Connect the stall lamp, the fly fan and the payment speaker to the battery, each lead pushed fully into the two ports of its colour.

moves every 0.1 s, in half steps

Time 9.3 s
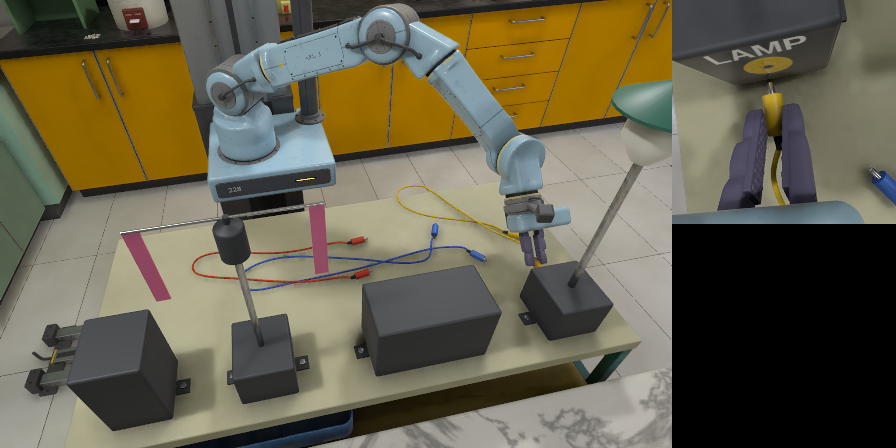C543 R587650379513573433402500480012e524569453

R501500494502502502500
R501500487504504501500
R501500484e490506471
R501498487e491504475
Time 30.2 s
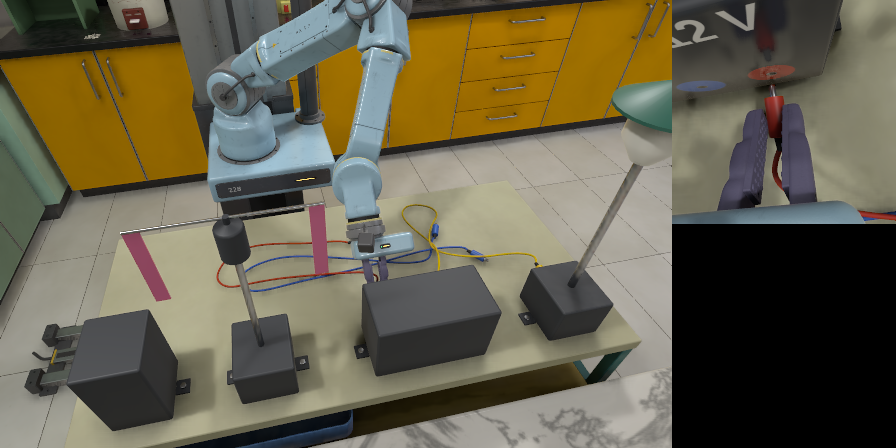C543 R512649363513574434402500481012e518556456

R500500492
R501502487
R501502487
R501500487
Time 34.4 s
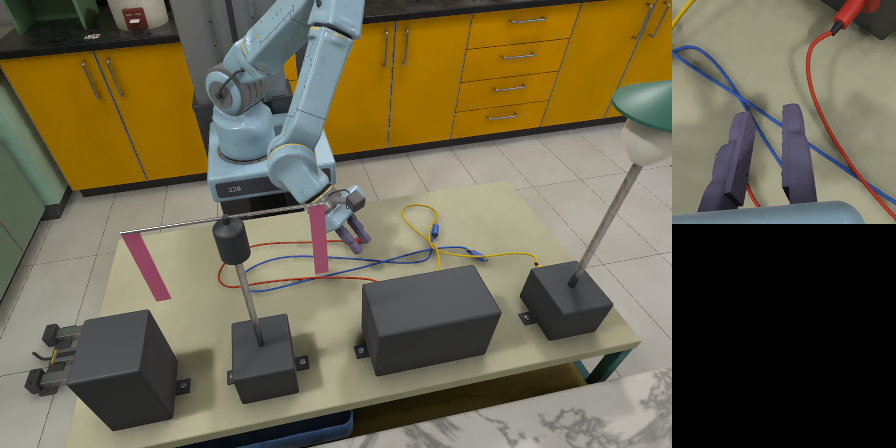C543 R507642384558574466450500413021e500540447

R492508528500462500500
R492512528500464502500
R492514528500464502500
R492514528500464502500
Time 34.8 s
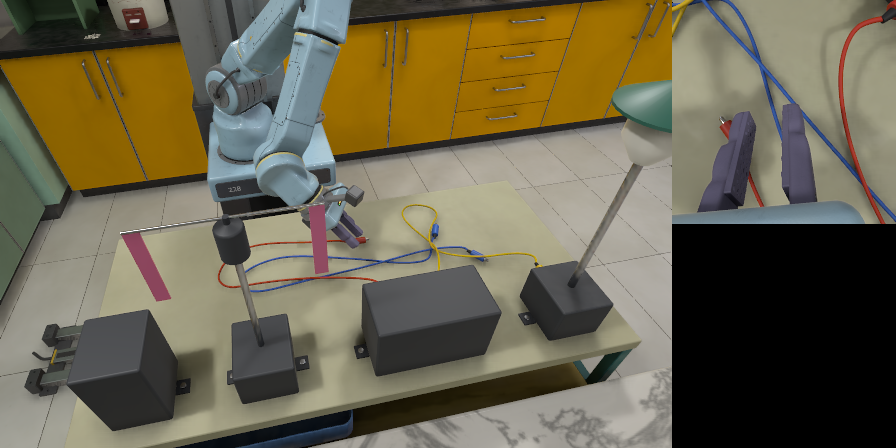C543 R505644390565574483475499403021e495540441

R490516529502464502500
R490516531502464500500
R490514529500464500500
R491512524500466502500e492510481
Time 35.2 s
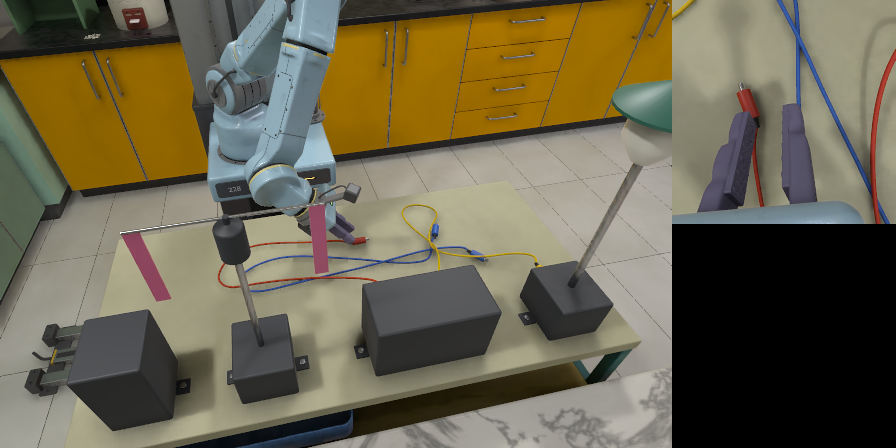C543 R503647397567574502503500400021e491541435

R492512522500470502500
R495510517500478500500
R496506511500486500500
R497502507
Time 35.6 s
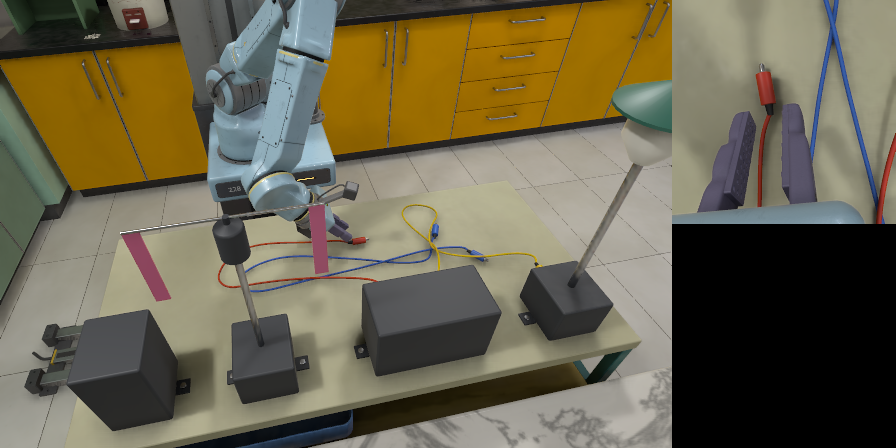C543 R502649400566574513520500402021e490542433

hold
R500500500
hold
R502502502
R509508504
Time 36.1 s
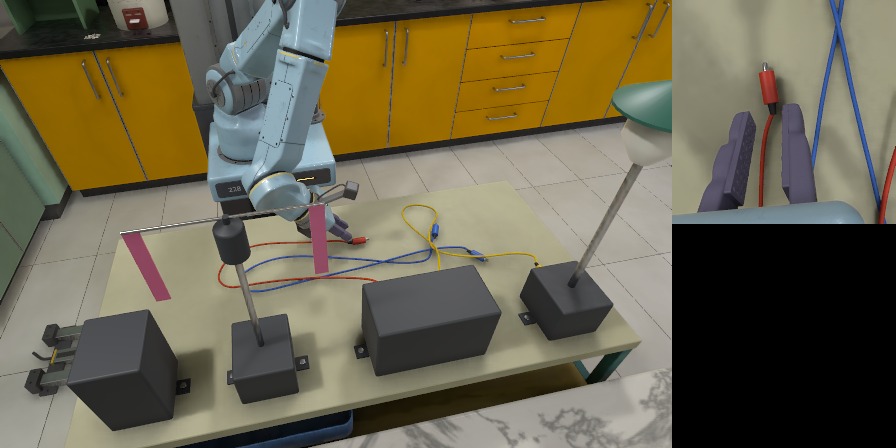C543 R502649401565574513521500402021e490542433

R518518507
R524526509500498500500
R524530509
R518528507
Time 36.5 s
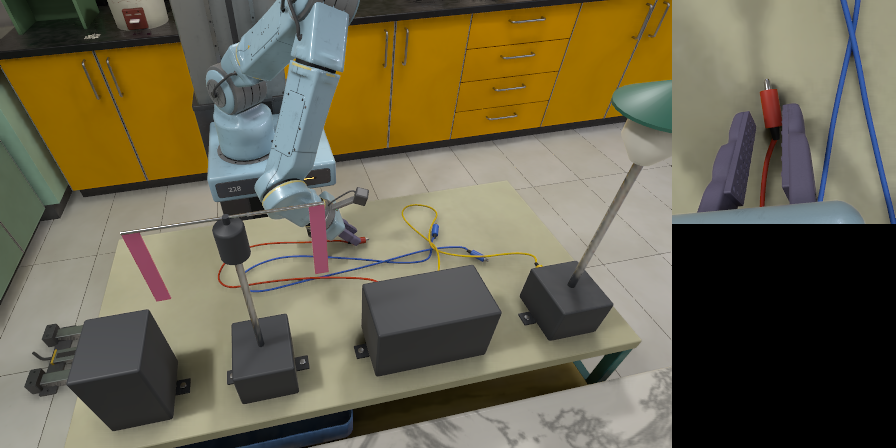C543 R507655403565574514521500402021e494546432

R511524506
R507514503
hold
hold
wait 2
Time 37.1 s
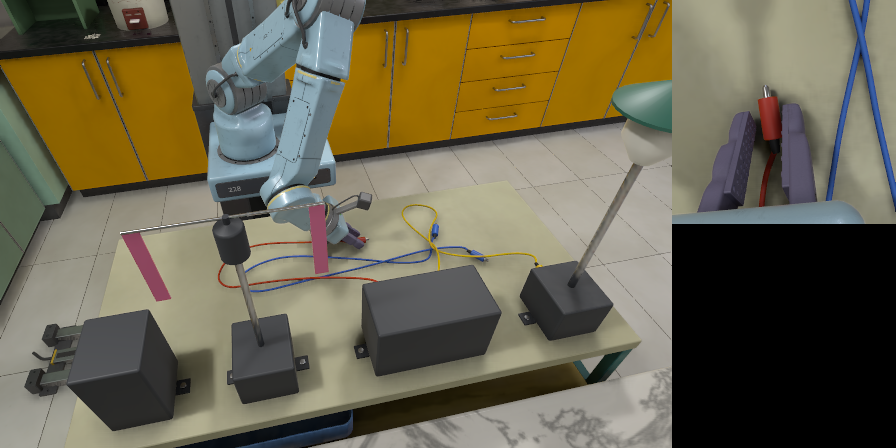C543 R508657403565574514521500402021e496548431

R500498500500500500479
hold
hold
hold
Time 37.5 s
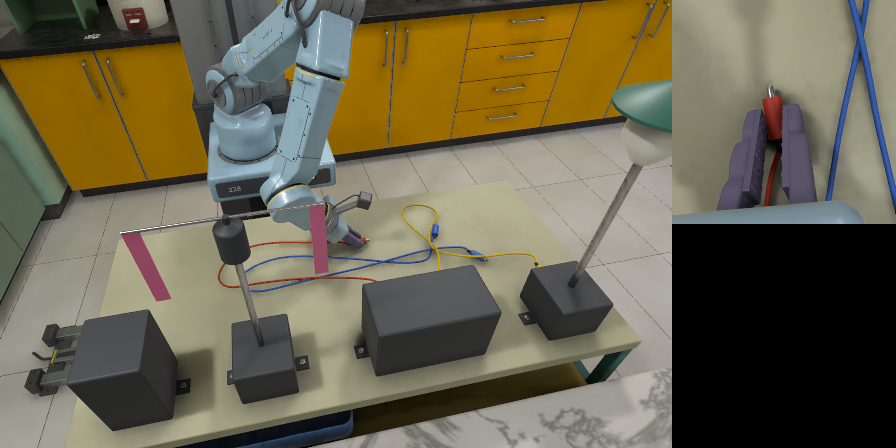C543 R508657403565574514521500402012e496548432

hold
hold
R497492496500502500500
R492474493500506500500
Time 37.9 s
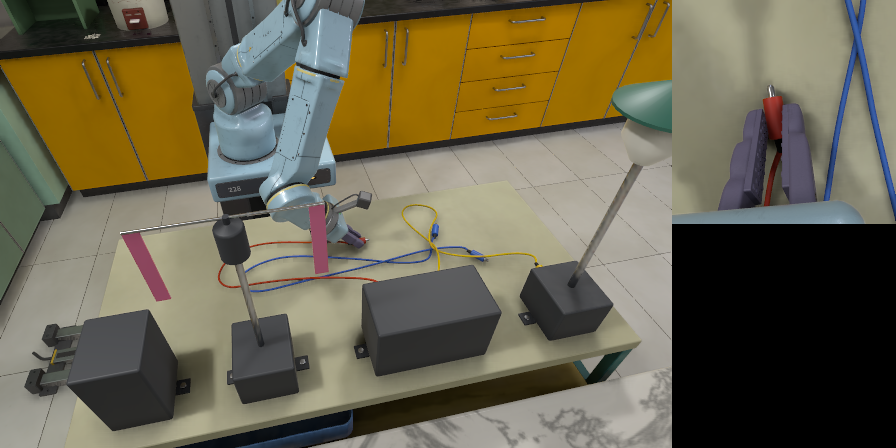C543 R508656403565574513520500402012e495548432

R485456487500514500500
R477444476500522500500
R471448467502530500500
R466462462502536498500e487478515
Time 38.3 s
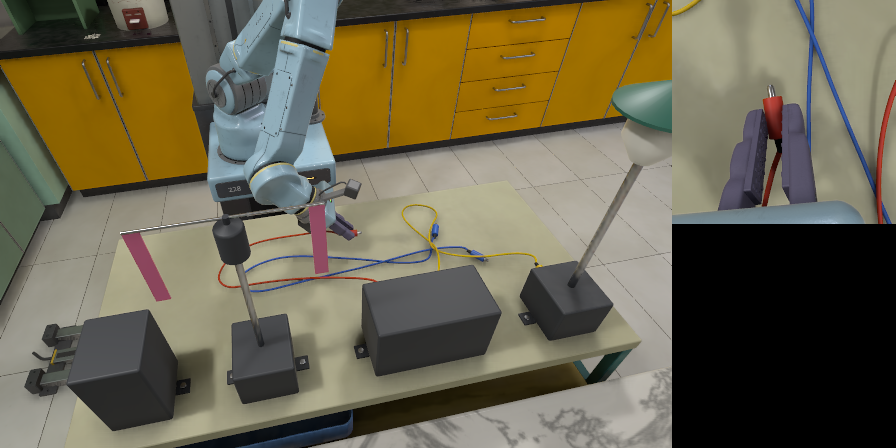C543 R502645397567574501502500400012e490540436

R463478461500538498500
R461482461498536500500
R459482460500536500500
R461484459500538500500
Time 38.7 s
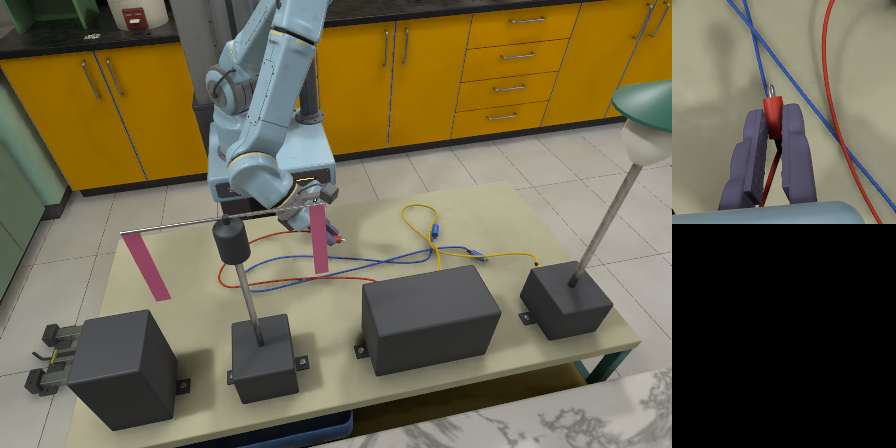C543 R494641389565574483474501403012e489538437

R461488461500538500500
R462488463500538500500
R459492461500538500500
R461496461498538500500
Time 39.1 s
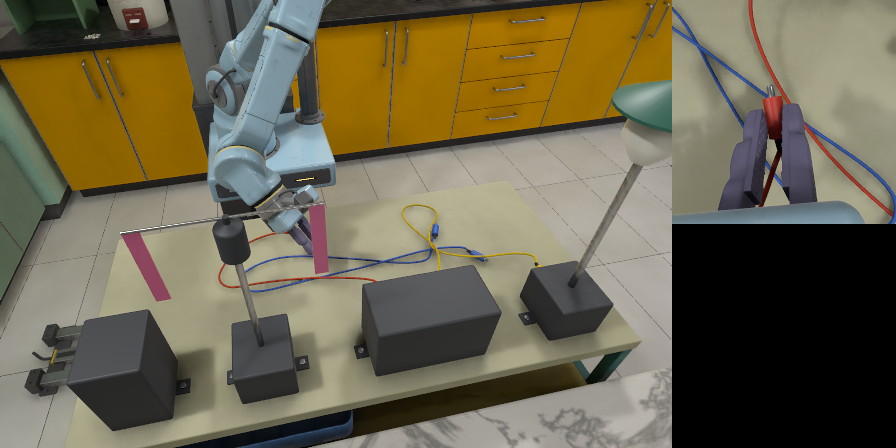C543 R485639380557574465448501415012e489537438

R459500461498538500500
R459504461500538500500
R459508461500536500500
R462510463500536500500e524528489
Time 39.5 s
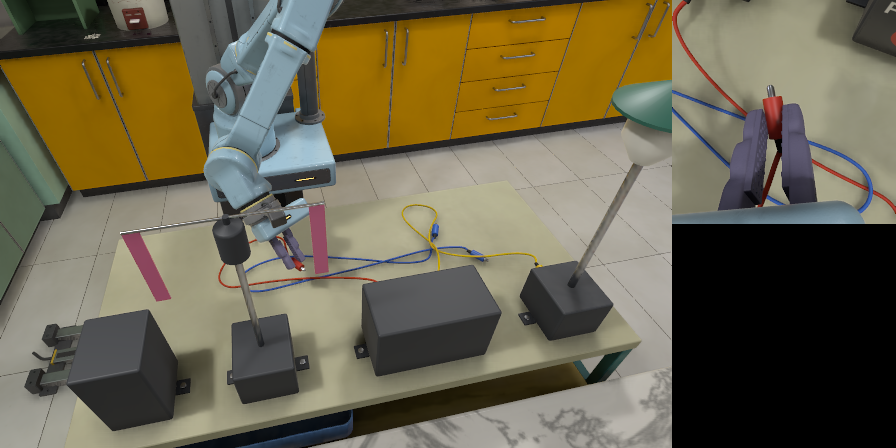C543 R476641372545574451426500432012e491540436

R462512463500538500500
R460514463498538500500
R458516464498538500500
R458516464500538500500
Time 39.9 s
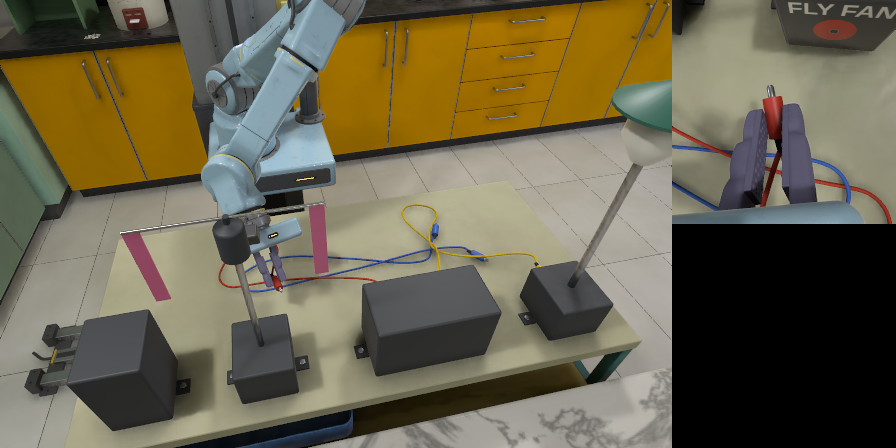C543 R467644364529574440410500456012e496547433

R464518463500536500500
R473522459500532500500
R484524461500526500500
R495522466500518500500
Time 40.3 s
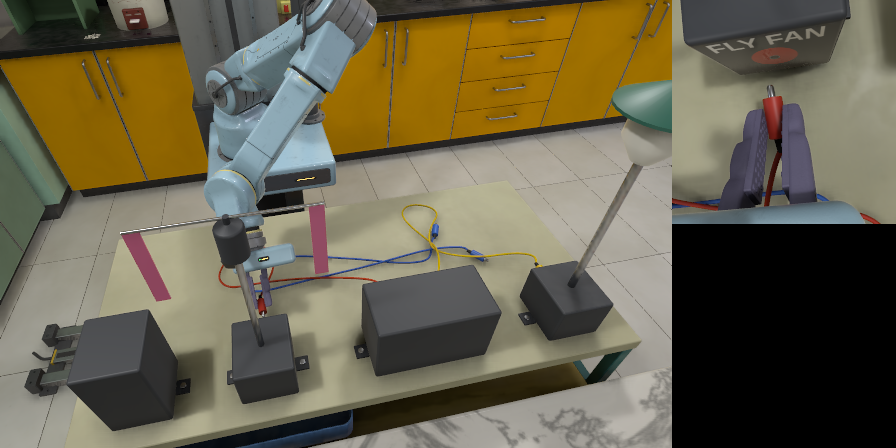C543 R462649356515575435403500477012e500555430

R501516477500510500500
R502508489
hold
hold
hold
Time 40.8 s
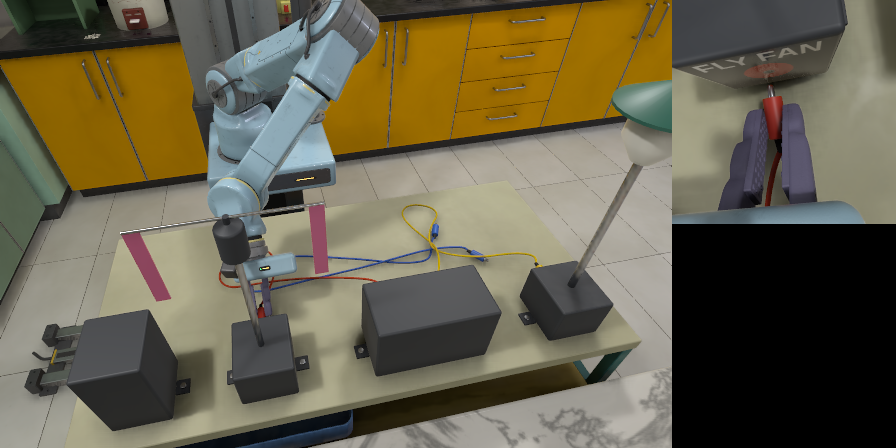C543 R462650354513575435402500480012e501558428

R501498496500504500500
R502496489502506500500
R501498487
R501498487
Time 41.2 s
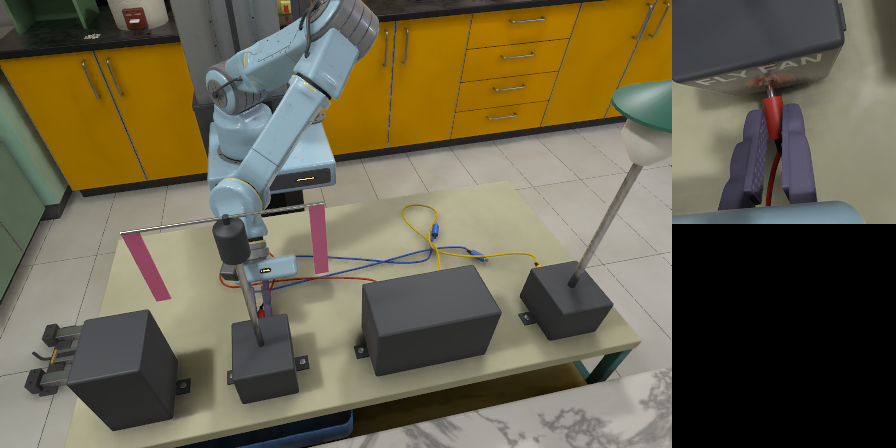C543 R462650352512575435401500483012e501557428

R503500487
R503500487500498500500
R505500483
R506500478498498500500
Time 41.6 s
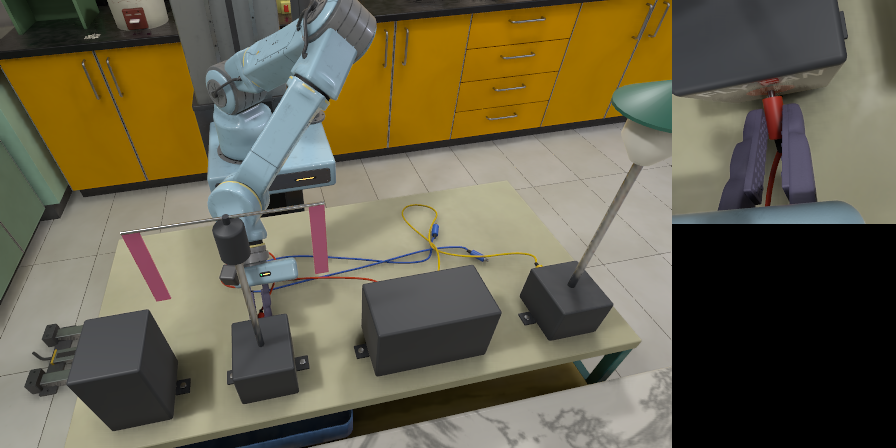C543 R463650350512576436402500482012e500557427

R507500476498498500500
R507500476498498498500
R506500480
hold
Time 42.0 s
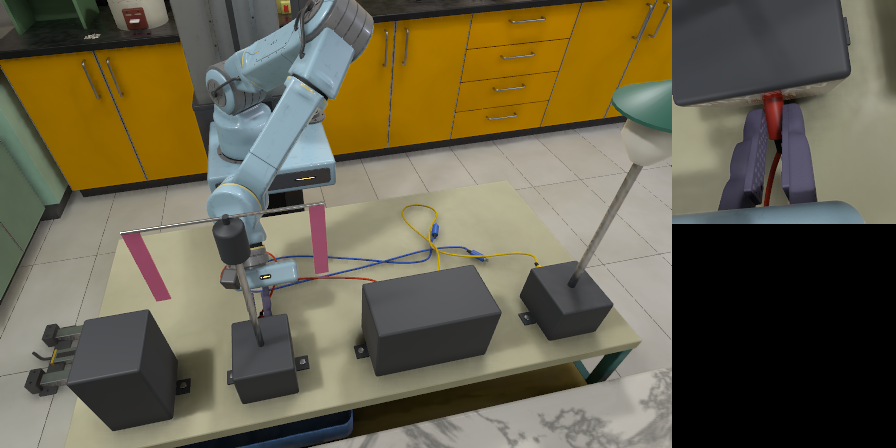C543 R463650349513577437402500480012e499557426

hold
R503500487
R503500493
R502500498
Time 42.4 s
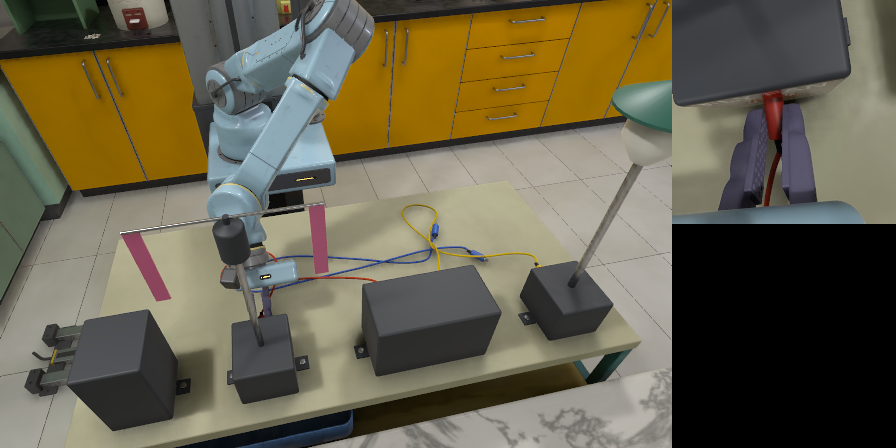C543 R463650349513576436402500480012e499557427

R500500502
hold
hold
R500500502500500500510
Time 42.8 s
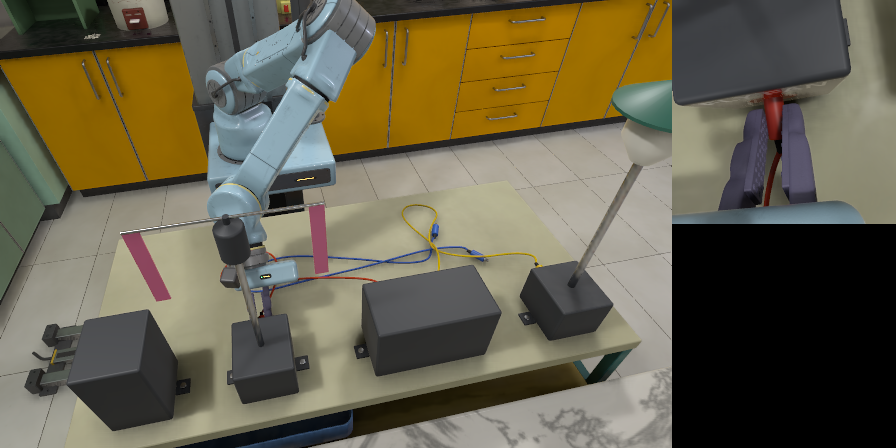C543 R463650349513575436402500481012e499558427

hold
hold
hold
hold
hold
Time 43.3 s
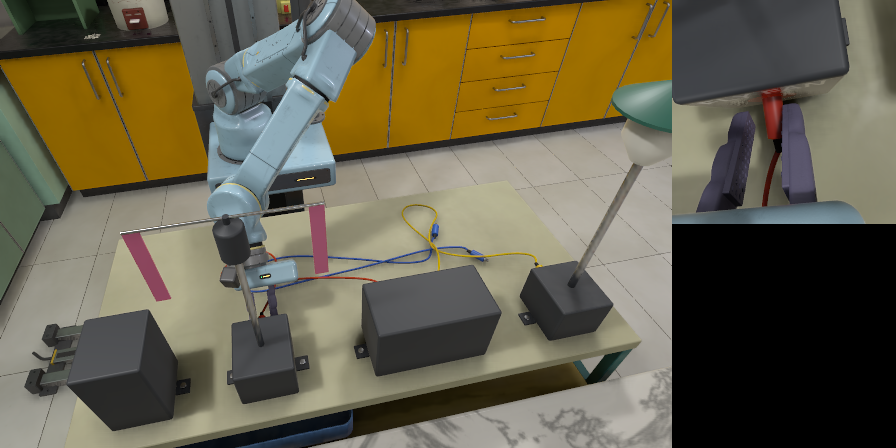C543 R463650349513575435402500481022e499558427

R496484509
R494468520
R505454536500496500500e500458537
R526454546500492500500e507452554
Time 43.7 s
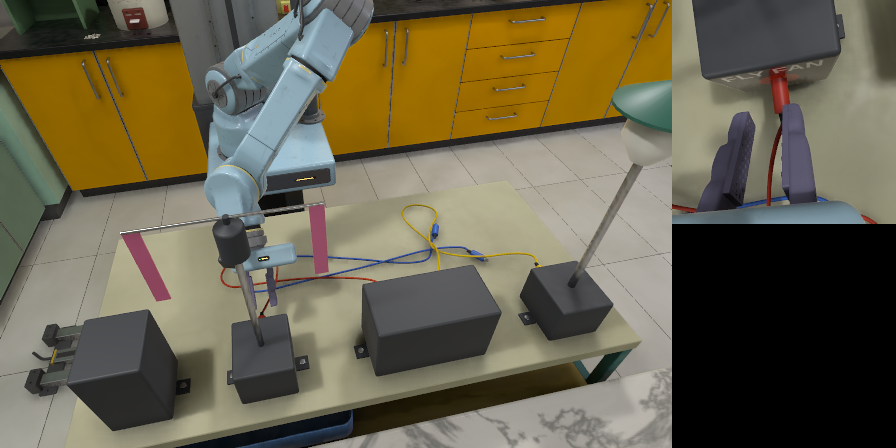C543 R464643355514575436402500479022e499552431

R561464549500488500500
R587476547498484500500
R601486544498480498500
R603486544500480498500
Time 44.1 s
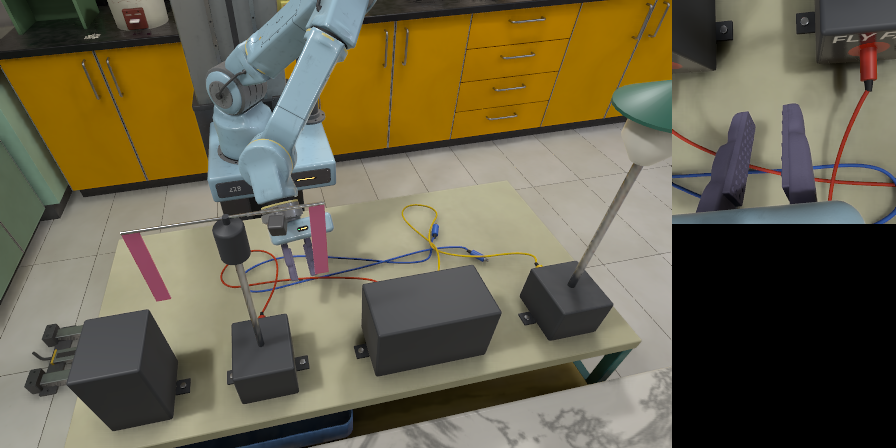C543 R482638365523575437406500466022e503544445

R603484544500480500500
R603484544500480500500
R601486544500480498500
R601486544500480498500
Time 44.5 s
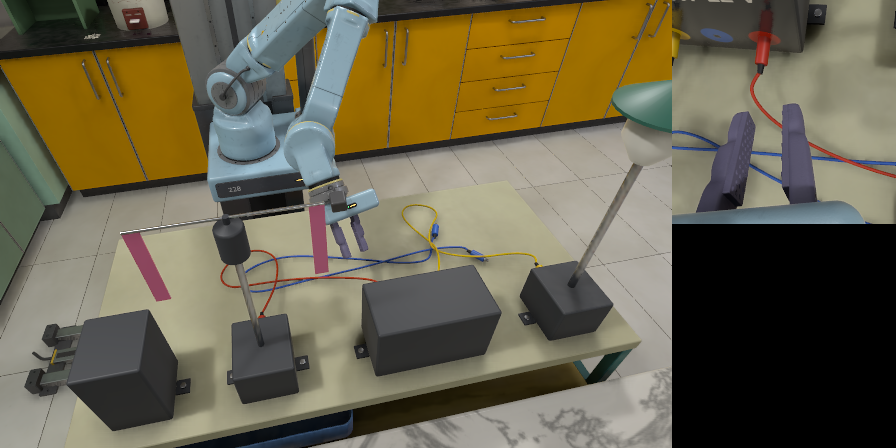C543 R504634374532574441412500453022e507540459

R604486546500480500500
R604484546500480500500
R602484546498480500500e508494549
R604488546498480498500e511500545
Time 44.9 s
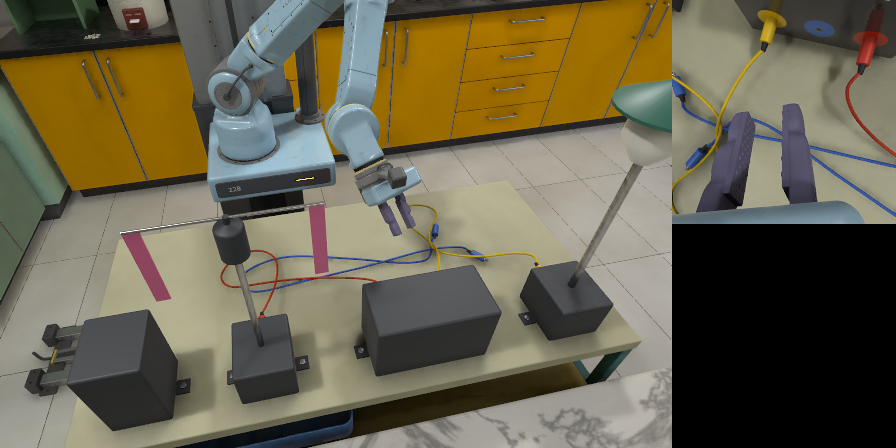C543 R527631384540574446420500440022e509538470

R603498544500480498500e514506536
R599508543500480500500e518514529
R593518542500480500500e526522525
R581524538500484500500e528526519
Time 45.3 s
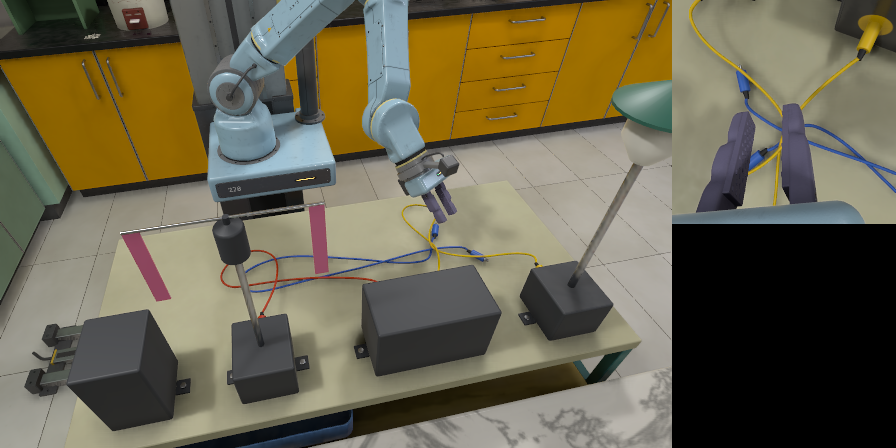C543 R548633393548574452430500429022e513540477

R561522528500488500500
R538516517500492498500
R518508508500496498500
hold
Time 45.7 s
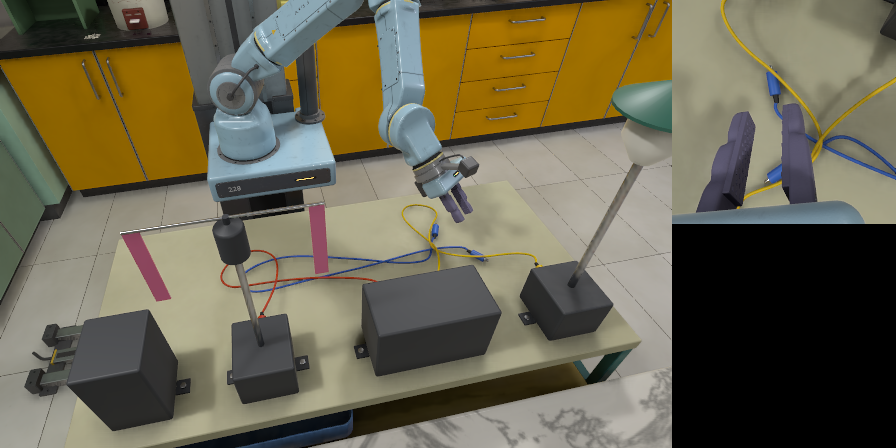C543 R555636396551573454433500426022e516544479

hold
hold
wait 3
R500500498
hold
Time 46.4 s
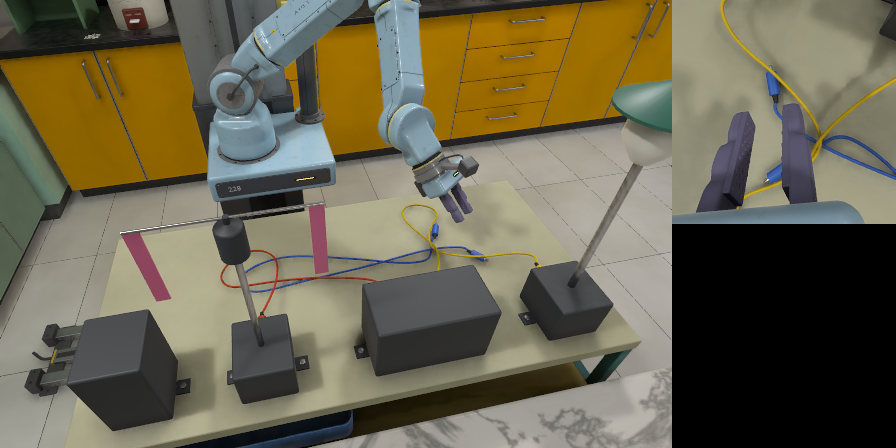C543 R555636396551573454433500426022e516544479

hold
hold
R502514502
R505532503
R509552504500498500500
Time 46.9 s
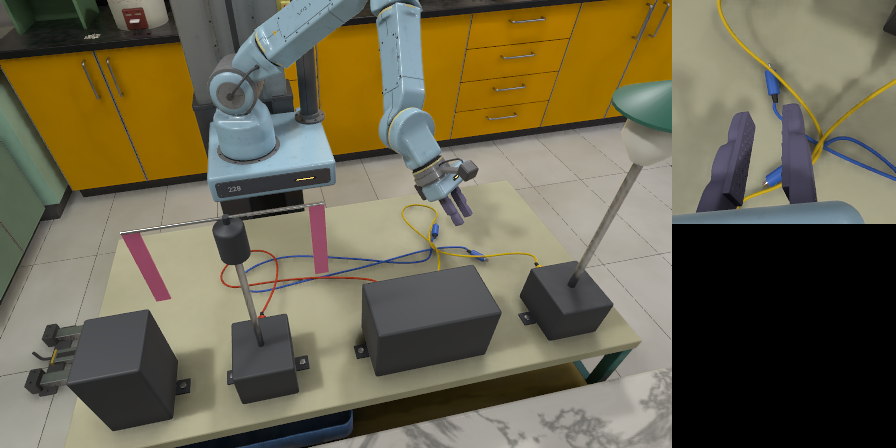C543 R555639396551573454433500426022e518547479

R511564504
R513564501
R512556500
R513546495
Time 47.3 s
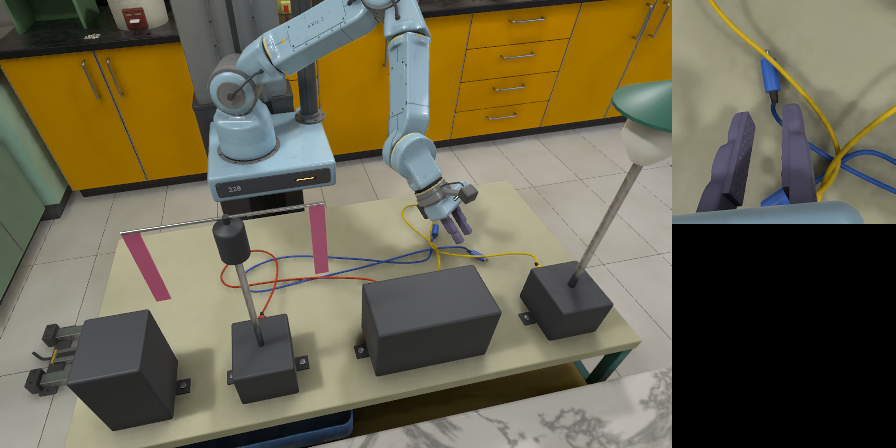C543 R558652396551573455433500425022e526559479

R514536489
R517520484
R521506481
R523500481
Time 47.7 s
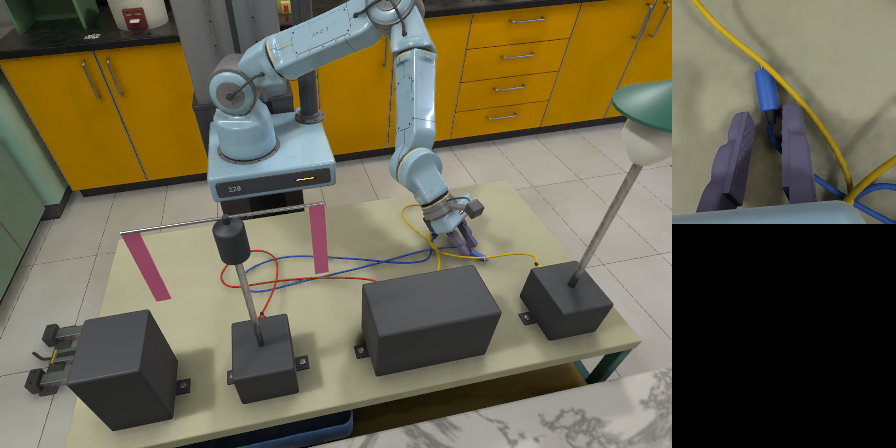C543 R561658393551573455433500425022e528564476

R519500484
R512498491
R504498497
hold
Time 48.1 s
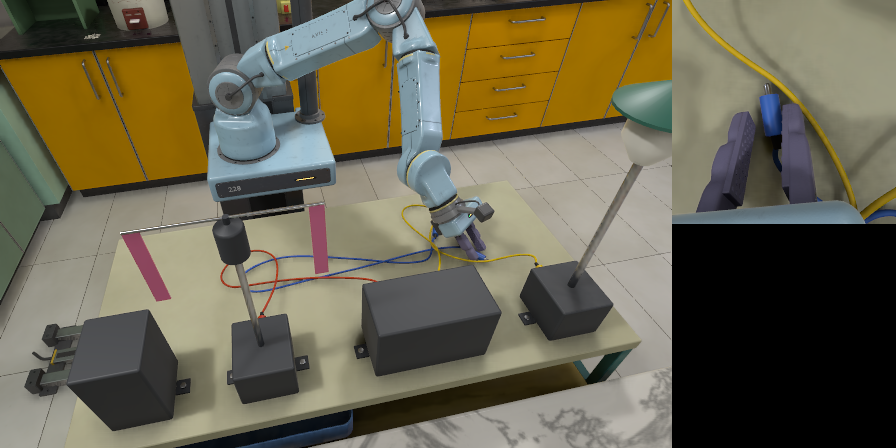C543 R564657391551573455433500425022e528565474

hold
R500500500500498500478
hold
hold
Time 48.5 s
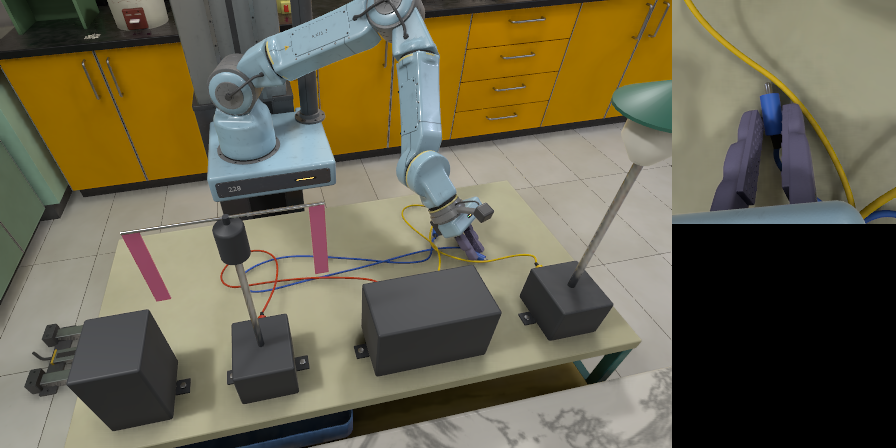C543 R564657391551573455434500425013e528565474

hold
hold
hold
R498498500500502500500
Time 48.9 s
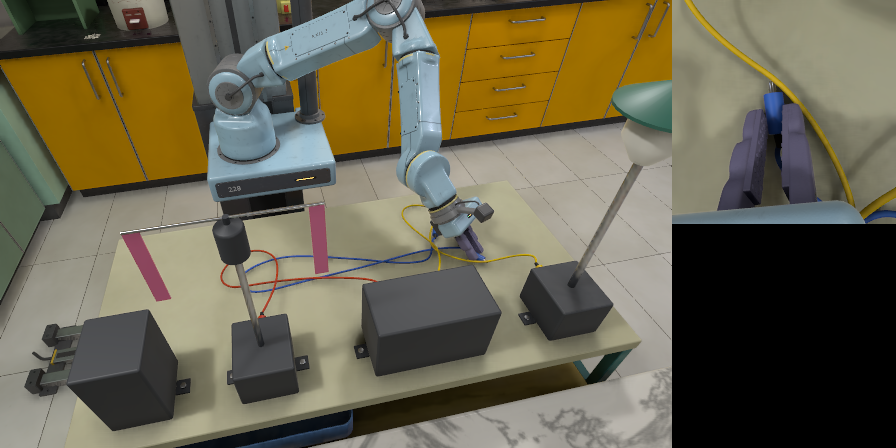C543 R564657391551573455434500425012e528565474

R495484503500504500500
R491466506500506500500
R478446503500512500500
R460436494500520500500
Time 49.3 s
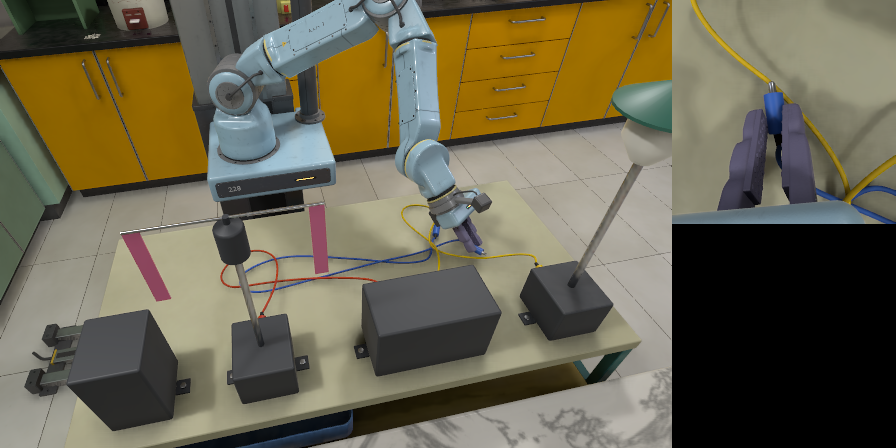C543 R562651391549573452430500429012e525558476

R438440476500528500500e469448507
R422456459500534500500e473462496
R414474449500536500500e480478484
R411488447500536500500e489490478
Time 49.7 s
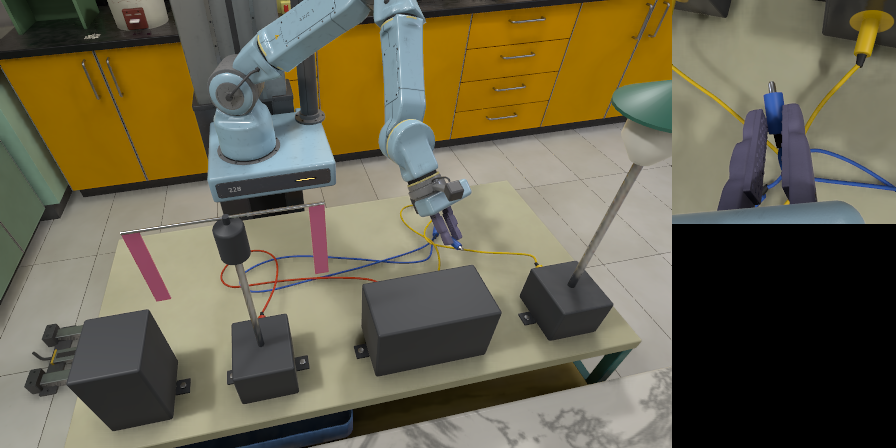C543 R546641384537573442415500447012e519549475

R414506450500536502500e501508475
R416522448500536502500
R432532449500532500500
R449534449500528500500
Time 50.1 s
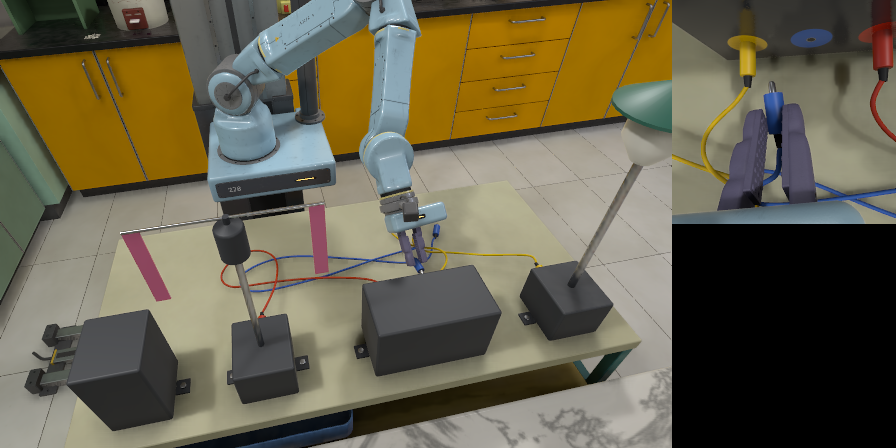C543 R529644373520573435405500470012e520553468

R475530460500520500500
R492524469500512500500
R501512484
hold
